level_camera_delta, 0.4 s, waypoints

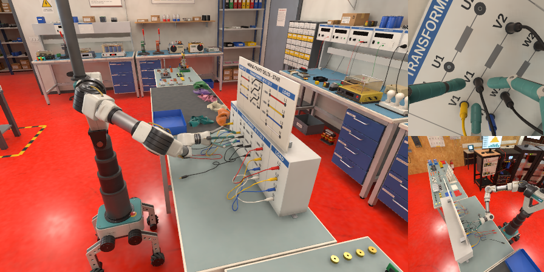R 168 644 1179, 97 6 22, -6 100 -1, 36, tips 0 -23 199, 22 12 200, -21 12 200. Base. Camera 1619, -1 48 88, 100 1 0

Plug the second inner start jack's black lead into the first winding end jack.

R425471504503500546499t500499500i499500500m501500500
